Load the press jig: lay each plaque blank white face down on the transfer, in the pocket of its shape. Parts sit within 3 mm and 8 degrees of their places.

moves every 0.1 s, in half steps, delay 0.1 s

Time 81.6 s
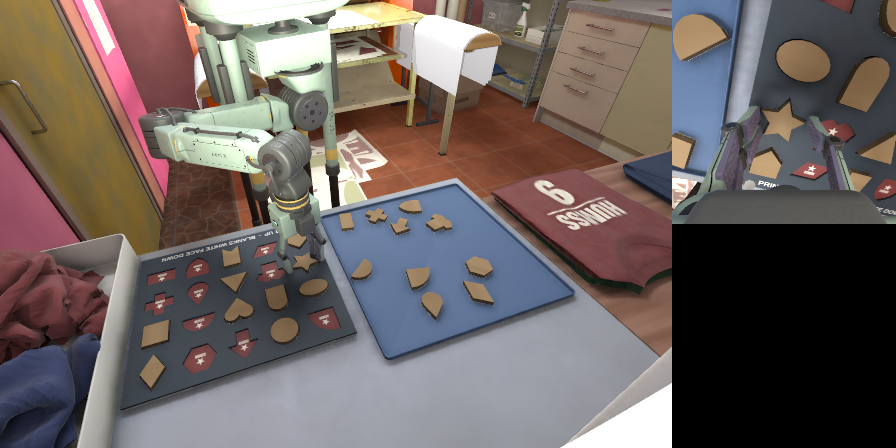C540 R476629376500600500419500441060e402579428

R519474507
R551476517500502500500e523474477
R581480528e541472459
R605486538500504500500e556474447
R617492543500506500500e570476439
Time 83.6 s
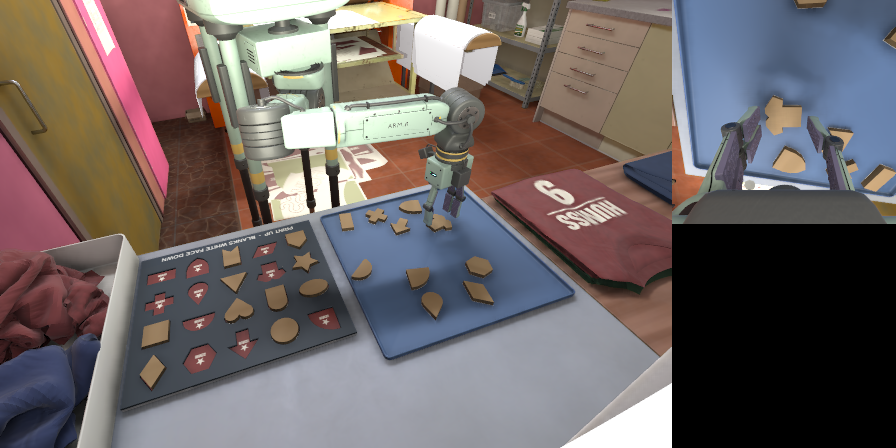C540 R555627405500600500413500450060e466567395

R500512500
R500522500
R500522500
R500514500500500500484
R500506500
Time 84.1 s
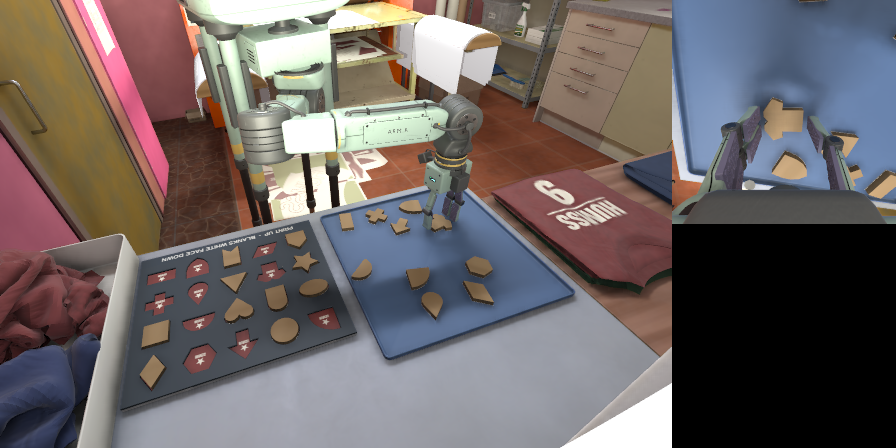C540 R555631406500600500413500450060e466569395

hold
hold
hold
hold
R500498500
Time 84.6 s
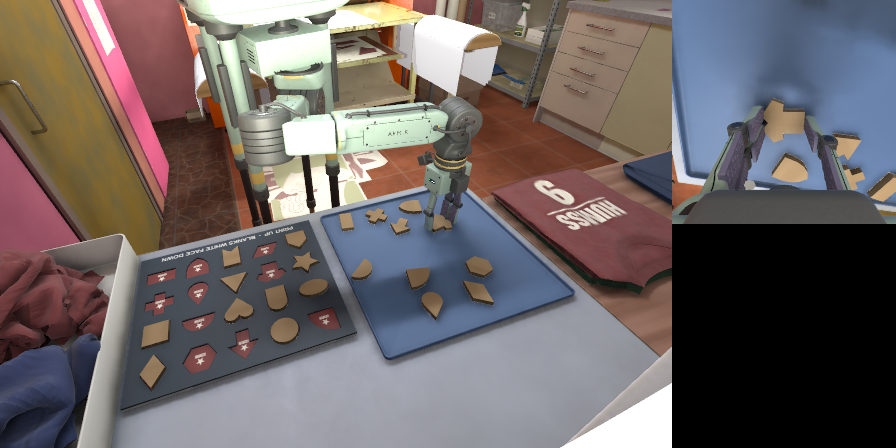C540 R555632406500600500413500450050e466569395

R500484500
R498470499
R493468496500504500500e490480505
R481472493500512500500e479478508
R449478483500528500500e445480513
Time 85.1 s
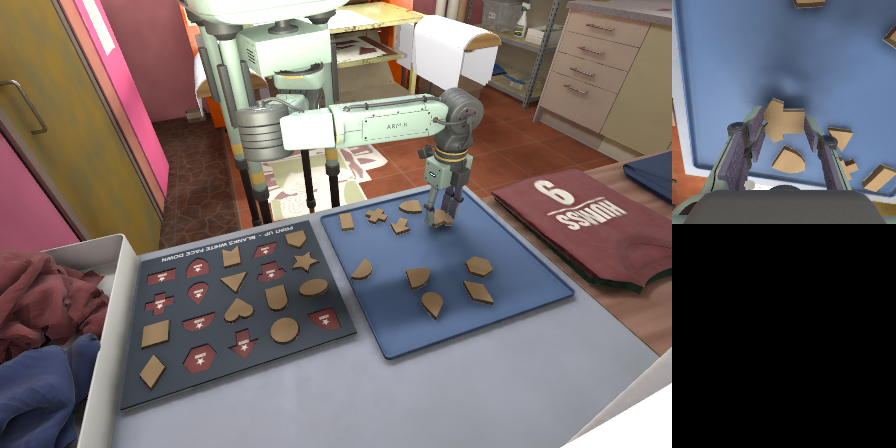C540 R554626405500600500412500452050e463565396

R414480471500544500500
R390484461500556500500
R376490457502566501500e380488544
R368496455502570501500e379486557
R370500456501568503500e390490562
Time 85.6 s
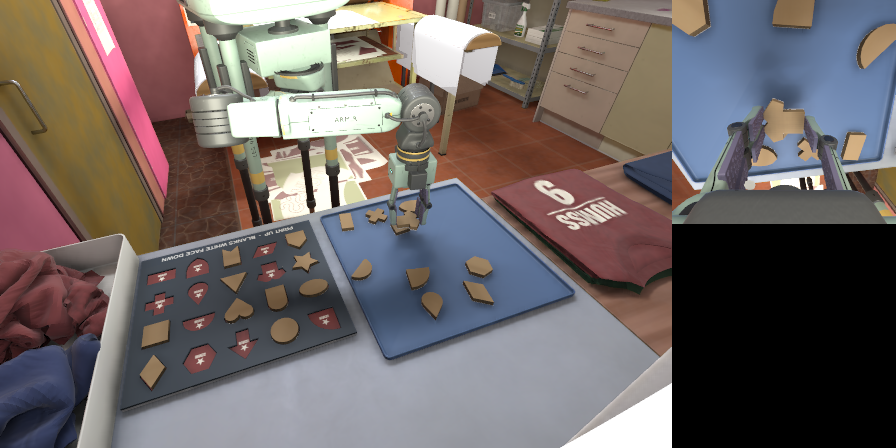C540 R527622396501600500400501500050e433562406

R373500455501566503500e401492566
R370500456500568500500e405494576
R372500457500568500500e419496575
R370500456499568502500e428496576
R371504454501568503500e441498570
